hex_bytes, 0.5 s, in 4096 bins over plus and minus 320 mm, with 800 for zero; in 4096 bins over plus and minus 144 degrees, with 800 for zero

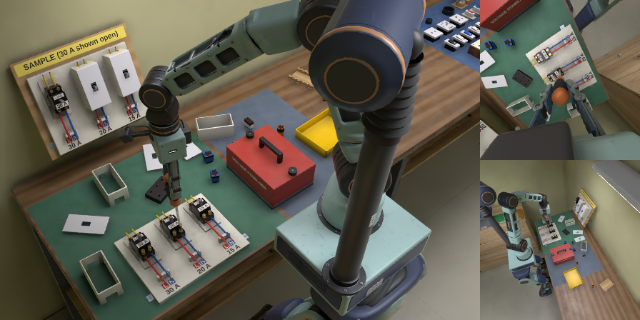R -150 902 806, 0 100 0, 39 0 -92, 32. Base. Camera 1920, 0 71 70, 100 -1 0

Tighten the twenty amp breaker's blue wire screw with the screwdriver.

80781A7D7804802575FFF800800800
